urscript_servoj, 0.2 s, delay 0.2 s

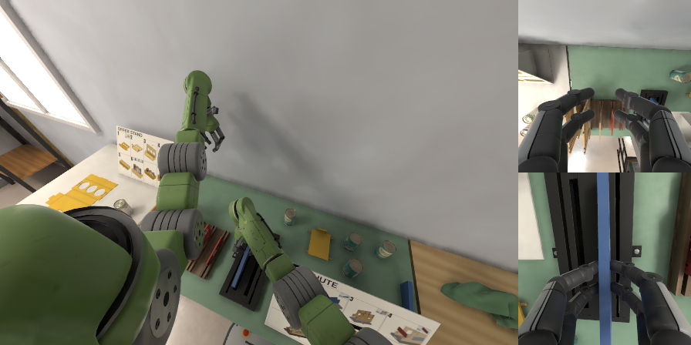R joints -51 29 18 39 143 115 105, 385 190 69, -11 -11 -99, 1 99 -11, 8, tips 18 -11 146, 18 13 146, -18 14 146, -18 -10 146. L joints 26 52 42 16 54 -140 119, 624 458 373, 0 0 -100, 1 -100 0, 29, tips 18 22 146, 18 -23 146, -18 -23 146, -18 23 146. Torso joints 833. Base. Camera 109 33 880, 64 25 -73, 37 -93 0
servoj([-0.8961, 0.4977, 0.3094, 0.6769, 2.4982, 2.0014, 1.8251]) # right
rq_move(238) # right
set_thumb([0.018, -0.011, 0.146]) # right
set_index([0.018, 0.013, 0.146]) # right
set_middle([-0.018, 0.014, 0.146]) # right
set_ring([-0.018, -0.010, 0.146]) # right
servoj([0.4465, 0.9048, 0.7277, 0.2731, 0.9413, -2.4414, 2.0732]) # left
rq_move(196) # left
set_thumb([0.018, 0.022, 0.146]) # left
set_index([0.018, -0.023, 0.146]) # left
set_middle([-0.018, -0.023, 0.146]) # left
set_ring([-0.018, 0.023, 0.146]) # left
set_torso([0.833])
set_base([0.000, 0.000, 0.0000])

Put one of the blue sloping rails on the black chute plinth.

servoj([-0.8917, 0.5247, 0.2815, 0.6542, 2.5139, 1.9805, 1.8369]) # right
rq_move(255) # right
set_thumb([0.018, 0.005, 0.138]) # right
set_index([0.018, -0.012, 0.133]) # right
set_middle([-0.018, -0.012, 0.132]) # right
set_ring([-0.018, 0.014, 0.133]) # right
servoj([0.4465, 0.9057, 0.7263, 0.2732, 0.9409, -2.4408, 2.0728]) # left
set_thumb([0.018, 0.023, 0.146]) # left
